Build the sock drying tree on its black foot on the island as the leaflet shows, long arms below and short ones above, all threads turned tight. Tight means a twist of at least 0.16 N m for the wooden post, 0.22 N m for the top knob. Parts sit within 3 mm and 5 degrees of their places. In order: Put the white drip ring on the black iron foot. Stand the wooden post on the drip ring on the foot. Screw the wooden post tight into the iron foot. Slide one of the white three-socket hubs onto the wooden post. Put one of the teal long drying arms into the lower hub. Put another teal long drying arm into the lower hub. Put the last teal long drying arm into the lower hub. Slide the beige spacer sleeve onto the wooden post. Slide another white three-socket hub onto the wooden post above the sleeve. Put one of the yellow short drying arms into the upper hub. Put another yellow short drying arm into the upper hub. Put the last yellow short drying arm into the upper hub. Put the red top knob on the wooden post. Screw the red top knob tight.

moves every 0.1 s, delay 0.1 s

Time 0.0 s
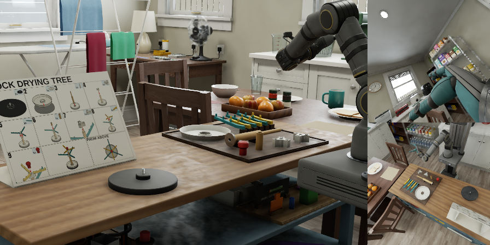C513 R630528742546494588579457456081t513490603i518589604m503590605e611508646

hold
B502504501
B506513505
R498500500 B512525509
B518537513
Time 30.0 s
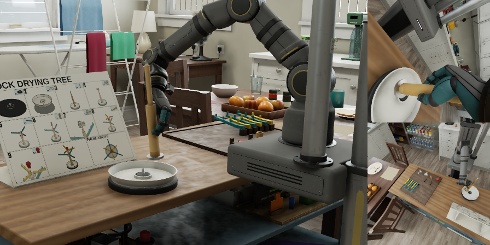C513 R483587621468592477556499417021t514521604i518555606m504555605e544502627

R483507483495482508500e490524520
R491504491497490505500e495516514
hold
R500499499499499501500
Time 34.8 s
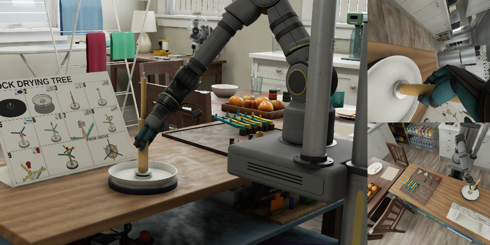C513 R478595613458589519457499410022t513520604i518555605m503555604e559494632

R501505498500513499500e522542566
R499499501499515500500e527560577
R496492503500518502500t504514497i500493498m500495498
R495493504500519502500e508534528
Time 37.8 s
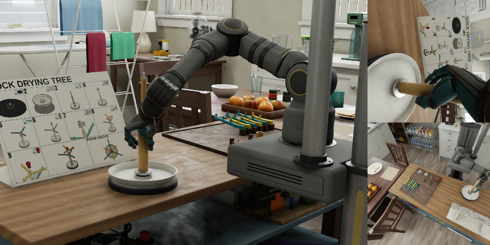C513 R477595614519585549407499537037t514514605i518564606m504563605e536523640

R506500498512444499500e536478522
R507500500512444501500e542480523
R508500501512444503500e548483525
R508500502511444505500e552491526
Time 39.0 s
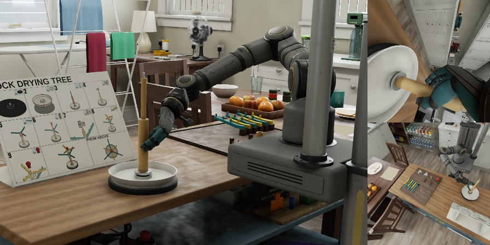C513 R479595614428566480527501404038t513514604i518565606m504564605e575529665

R495501507500448499500
R496500504500460499500
R497499502500475499500
R498499501500488499500
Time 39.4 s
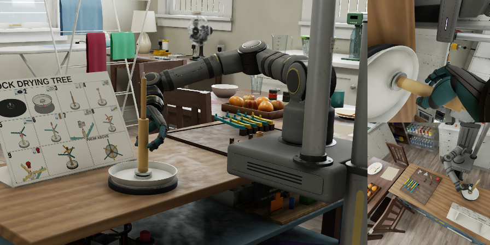C513 R479595615453567442578501438038t513514604i518565606m504564605e555539661

hold
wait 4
R500500500
hold
hold
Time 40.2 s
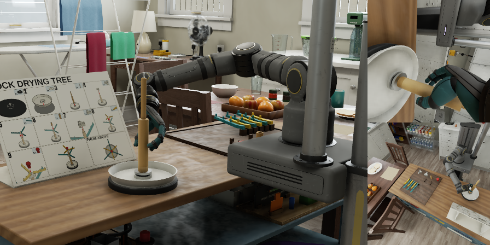C513 R478595615458567439582500443038t513514604i518565606m504564605e551541659

R500499500
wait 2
Rt500505500i500494500m500496501
R501500501499501500500
Rt500505500i500494500m500495500
Rt500504500i500494500m500494500
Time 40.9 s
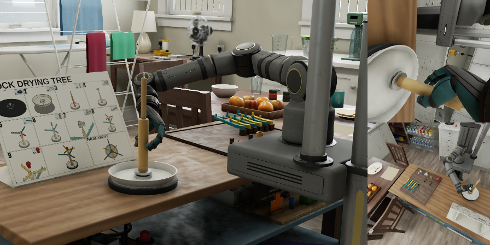C513 R478595615457567439582500442030t513518604i518560606m504561606e551541659

Rt500504500i500494500m500494500
R500499500500501500500t500504500i500499500m500499500
R500499500500507500500t500501500i500497499m500498499
R501500499500517500500t500506498i499493498m500497498
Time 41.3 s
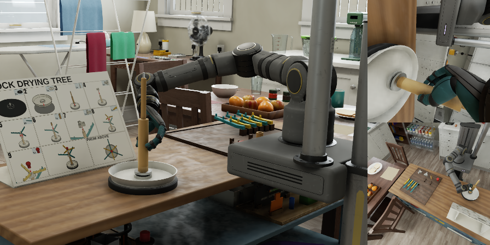C513 R478595615456567440581500441025t513521605i518558606m504558606e551541659

R503500498500532500500t500510497i499489497m500495498
R503499496500544500500t501513497i499488497m500494499
R503499495500552500500m500494499
R502499495500554500500t501512497
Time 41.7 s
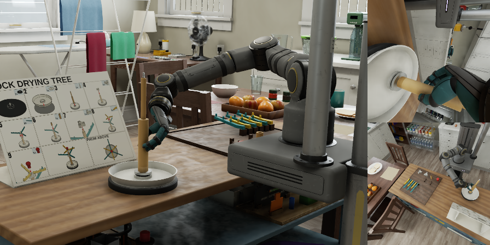C513 R479595615435567464549500413022t513522604i518556606m503557605e564536664

R501499494500555500500
R499499494500555501500m500496498
R498499494500555501500e487458479
R497499495500554501500
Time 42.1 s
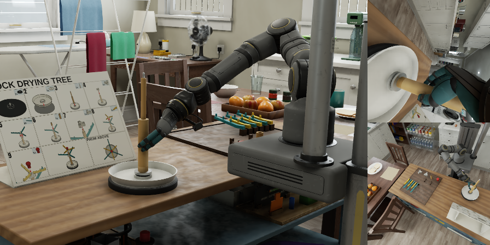C513 R479595613428567515480500402022t513521604i518555606m503556605e576523664

R496500497500554500500
R495499498500555500500e440489468
R494499499501555500500e435505468
R494499499501555500500e435518466
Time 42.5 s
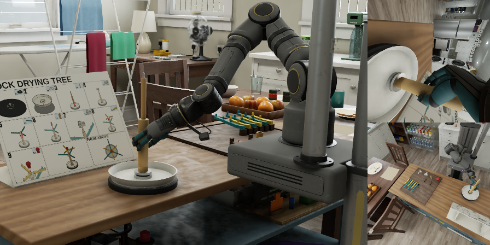C513 R478595613454568558421499439022t513521604i518555606m503556605e560512653

R494499500501555500500e440525464
R494499501501555500500e447529462
R494500502501555499500
R495500503501555499500e462519451
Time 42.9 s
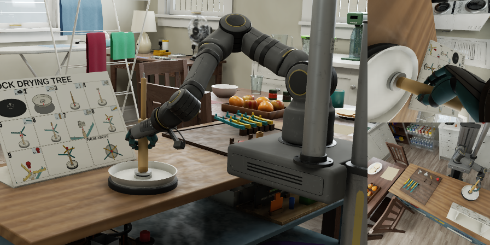C513 R477595613504568574400500506022t514520604i518555606m503556605e538520640

R496500504501554499500e471506444
R496500505501554500500e477504442
R497499506500554500500e482510446
R497499507500552501500e485520452
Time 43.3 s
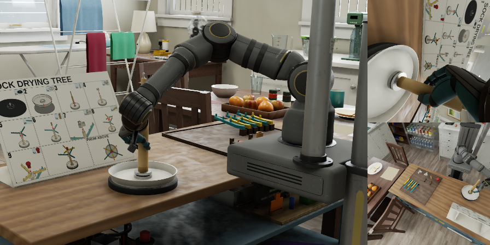C513 R477596614552566553429500570022t513521604i518555606m503556605e526525620

R498499505500542501500e489523463
R499499504500529501500e493521476
R500499503500515500500t499514496i499490497e496513486
hold
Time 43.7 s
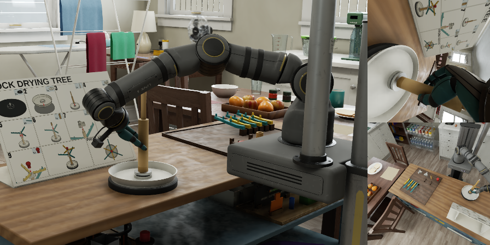C513 R476596614571567521472500596022t513521604i518555606m503556605e521533606

R501499501
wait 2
Rt500510498i500492498m500498500
Rt500503500i500497500m500499500
Rt500499500i500501500m500501500
R501499500500498500500t500499500i500501500
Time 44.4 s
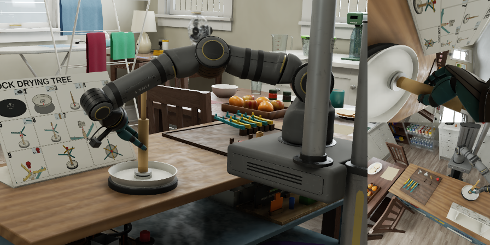C513 R476595614572567520474500596024t513520605i518556606m503556605e521534604

R501499499500491500500t500499500i500502500m500502500e503487496
R501499498500482501500t500498500i500502500m500503500
R502499497500467501500t500495500i499507500m500506500
R504499496500453500500m500506500
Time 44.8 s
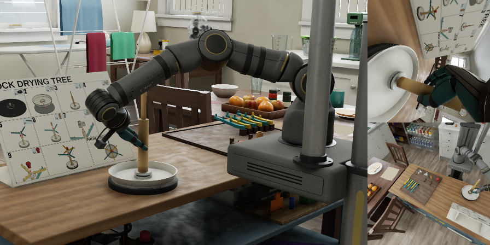C513 R476595614568567531459500591029t513518605i518559606m503559605e522530604

R506499496500444500500i500505499
R507499496500442500500
R507500497500442500500
R508500499500442500500
